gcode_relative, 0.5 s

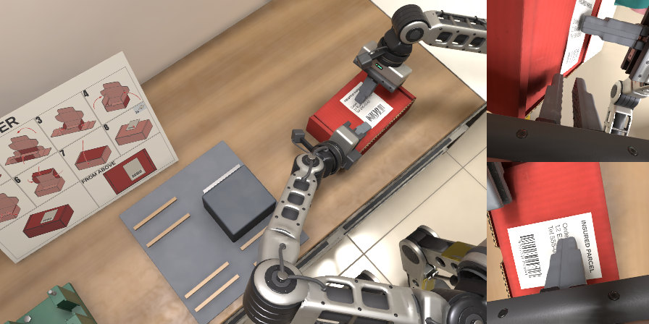R 496 -24 86, -5 38 -93, 99 15 1, 0. L 426 37 95, 11 -92 -38, 4 -37 93, 13. Camera 201 541 1059, 31 -23 -92, -59 -81 1

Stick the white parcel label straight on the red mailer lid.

T1 G91 G1 X-13.0 Y-6.3 Z0.6
T2 G91 G1 X-3.1 Y23.4 Z-19.6 A0.0 B0.0 C1.2 S0.0
